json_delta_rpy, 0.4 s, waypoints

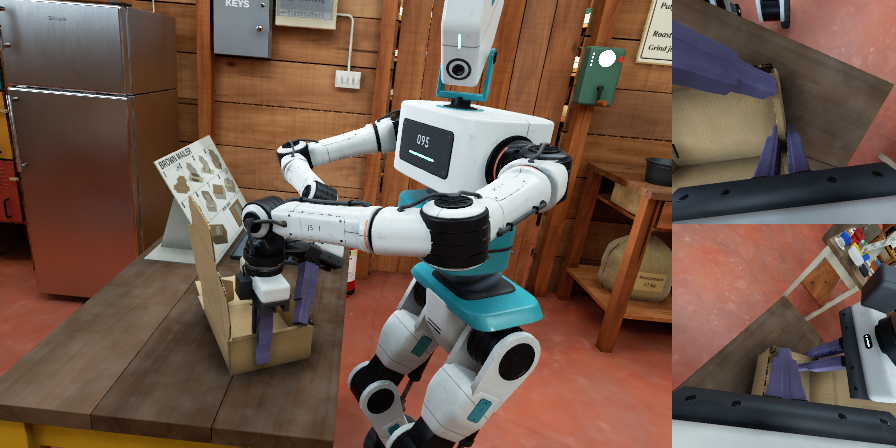R 443 143 80, 32 65 -69, 88 6 47, 0. L 520 164 31, 1 0 -100, -10 99 0, 10. Base. Camera 681 859 541, -36 -87 -34, -93 35 8

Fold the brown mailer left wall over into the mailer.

{"right": {"position": {"x": 13.3, "y": -64.2, "z": 36.0}, "rotation": {"roll": -13.0, "pitch": 5.1, "yaw": -0.1}}, "left": {"position": {"x": 0.1, "y": 0.0, "z": -3.2}, "rotation": {"roll": 0.1, "pitch": 0.4, "yaw": 0.1}, "grip": 0.00}}
